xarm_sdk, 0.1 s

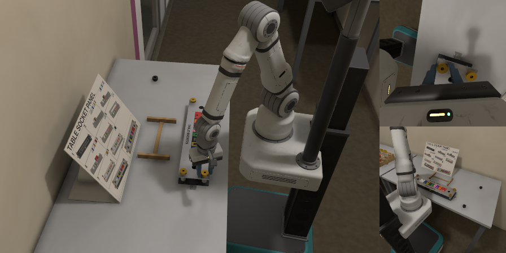R 293 257 60, 0 0 -100, 87 49 0, 34. Base. Camera 179 1176 1145, 14 -72 -68, -98 -20 1
arm.set_servo_cartesian([292.9, 256.5, 59.8, 180.0, -0.1, 119.2])
arm.set_gripper_position(261)
base.move(0.0, 0.0, 0.0)

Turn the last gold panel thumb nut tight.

arm.set_servo_cartesian([292.7, 256.5, 59.9, 180.0, -0.1, 150.7])
base.move(0.2, 0.0, 0.0)
